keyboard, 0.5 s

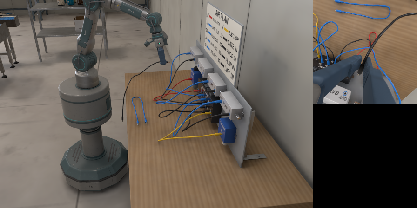R 33 622 1555, 20 97 -16, -4 17 98, 10. Base. Camera 1663, -1 50 87, 100 1 0

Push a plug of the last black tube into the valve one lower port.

> d73 f62 s87 k2 q5 l2 x10
